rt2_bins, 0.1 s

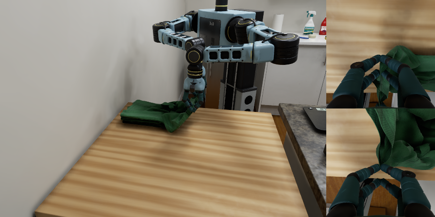R 279 180 979, -7 5 -100, 81 -58 -8, 0, tips 18 -7 128, 19 7 128, -19 5 127, -19 -5 128. L 376 317 978, 1 -1 -100, 81 -58 2, 0, tips 18 5 131, 19 -5 132, -19 -8 130, -19 8 130. Base. Camera 860 1154 1425, -35 -84 -43, -92 39 -2

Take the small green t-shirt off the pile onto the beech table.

0 126 130 120 128 129 128 255 128 128 128 128 128 128 128 128 128 128 128 128 125 129 120 128 128 128 255 128 128 128 128 128 128 128 128 128 128 128 128 128 128 128
